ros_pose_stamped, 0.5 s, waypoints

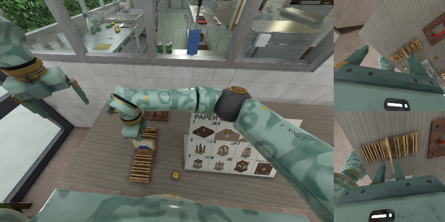R 343 142 983, 1 1 -100, 100 0 1, 24. L 349 364 1136, 0 0 -100, 57 -82 0, 110. Base. Camera 128 7 1413, 64 5 -77, 8 -100 0
right_pose: {position: {x: 0.3429, y: 0.1424, z: 0.9829}, orientation: {x: -0.707, y: -0.707, z: -0.006, w: 0.000}}
right_gripper: {position: 0.0238}
left_pose: {position: {x: 0.3491, y: 0.3644, z: 1.1364}, orientation: {x: 0.954, y: 0.299, z: -0.001, w: 0.001}}
left_gripper: {position: 0.1100}
base: {forward: 0.0000, left: 0.0000, turn_left: 0.000}

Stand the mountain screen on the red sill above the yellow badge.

right_pose: {position: {x: 0.3477, y: 0.1432, z: 0.9289}, orientation: {x: -0.708, y: -0.706, z: -0.007, w: 0.001}}
left_pose: {position: {x: 0.3490, y: 0.3645, z: 1.1364}, orientation: {x: 0.954, y: 0.299, z: -0.001, w: 0.001}}
base: {forward: 0.0000, left: -0.0001, turn_left: -0.001}
